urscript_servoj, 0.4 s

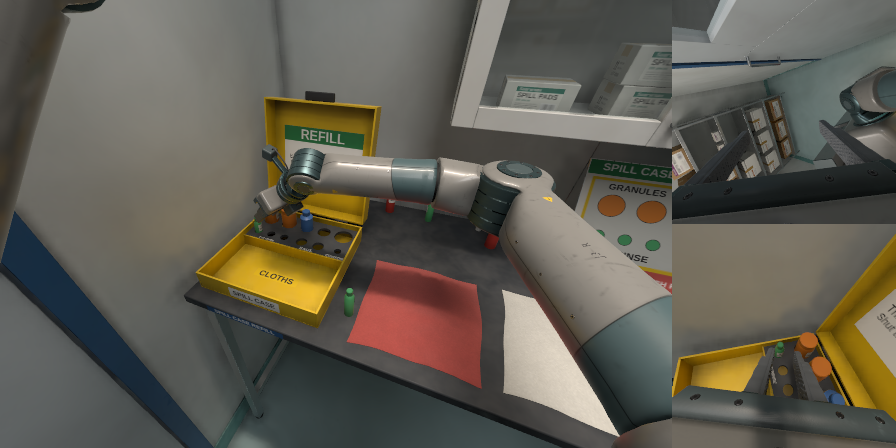R joints 91 11 -91 86 -117 52 41, 747 162 109, 51 50 -70, 71 -71 0, 34. L joints 128 -5 5 91 10 99 74, 48 292 666, -63 24 -73, 63 -39 -67, 128. Torso joints 573. Base. Head -2 36. Camera 143 -2 513, 81 -3 -59, -4 -100 0
servoj([1.5910, 0.1855, -1.5886, 1.5074, -2.0422, 0.8989, 0.7128]) # right
rq_move(186) # right
servoj([2.2264, -0.0901, 0.0812, 1.5938, 0.1750, 1.7356, 1.2851]) # left
rq_move(0) # left
set_torso([0.573])
set_base([0.000, 0.000, 0.0000])
set_head([-0.0361, 0.6289])

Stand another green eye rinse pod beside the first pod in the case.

servoj([1.6307, 0.3895, -1.5893, 1.8001, -2.1053, 0.9819, 0.8784]) # right
rq_move(174) # right
servoj([2.2299, -0.0901, 0.0813, 1.5868, 0.1754, 1.7394, 1.2857]) # left
set_torso([0.571])
set_base([0.000, 0.000, 0.0003])
